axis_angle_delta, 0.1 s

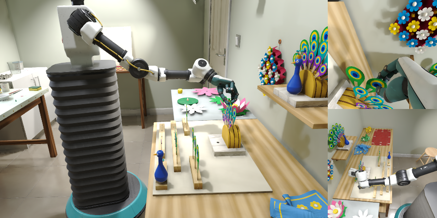R 651 -432 960, -5 -68 -74, 99 -15 7, 5, tips 15 36 124, 24 56 125, 6 57 125, -10 43 56, -22 42 51. Base. Camera 128 -1397 1332, 19 92 -35, 97 -22 -4

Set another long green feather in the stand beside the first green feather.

position: 0.3 1.2 1.2; rotation: 0.05 -0.80 0.60 0.1; gripper: 2.0; thumb: 0.0 -0.7 0.0; index: 0.1 0.9 0.0; middle: 0.0 0.8 0.0; ring: 0.0 -0.2 0.5; little: 0.1 -0.2 0.4
base: 0.0 0.0 0.0
